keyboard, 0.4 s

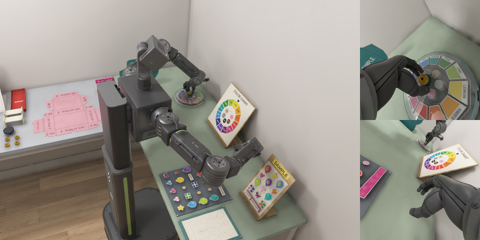R 347 1147 1108, 0 100 0, -12 0 99, 45, tips 12 11 105, 20 68 105, 5 68 105, -8 34 55, -18 33 50. L 125 1216 1777, 0 100 0, 53 0 -85, 35, tips 13 -15 105, 20 -63 105, 5 -63 105, -8 -34 55, -17 -33 50. Base. Camera 1265, 3 64 77, 100 -5 0

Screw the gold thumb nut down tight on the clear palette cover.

R> x1 L> w1 e1 x12 thumb 0 -7 0 index 0 6 0 middle 1 7 0
